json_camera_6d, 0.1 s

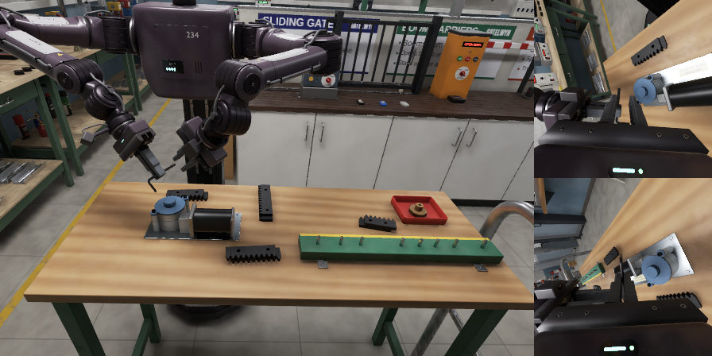R -266 -12 758, 58 80 11, -65 39 65, 4. L -209 -40 765, -65 39 65, 59 80 11, 22. Base. Camera 587, 5 -84 -54
{"right": {"position": [-0.266, -0.012, 0.758], "rotation": [-0.481, 0.452, -0.751, -0.653, 0.387, 0.651], "gripper": 0.004}, "left": {"position": [-0.209, -0.040, 0.765], "rotation": [0.480, -0.452, 0.752, 0.589, 0.801, 0.105], "gripper": 0.022}, "base": [0.000, 0.000, 0.000]}

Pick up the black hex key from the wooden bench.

{"right": {"position": [-0.264, -0.013, 0.762], "rotation": [-0.474, 0.455, -0.754, -0.672, 0.367, 0.644], "gripper": 0.000}, "left": {"position": [-0.169, -0.040, 0.763], "rotation": [0.481, -0.451, 0.752, 0.588, 0.802, 0.106], "gripper": 0.022}, "base": [0.000, 0.000, 0.000]}
